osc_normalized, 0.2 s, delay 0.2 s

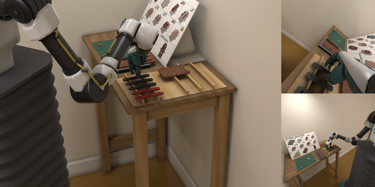R 474 -242 42, 0 0 -100, 67 75 0, 22, tips 15 29 125, 24 65 126, 6 65 125, -10 40 66, -22 39 59. Base. Camera -885 -1052 851, 75 44 -50, 48 -87 -4

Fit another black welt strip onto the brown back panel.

[-0.001, -0.001, -0.013, -0.005, -0.002, -0.007, 0.54, 0.000, 0.000, 0.000, 0.000, 0.000, 0.000, 0.000, 0.000, 0.000, 0.000, 0.000, 0.000, 0.000, 0.000, 0.000, 0.000, 0.000, 0.000]
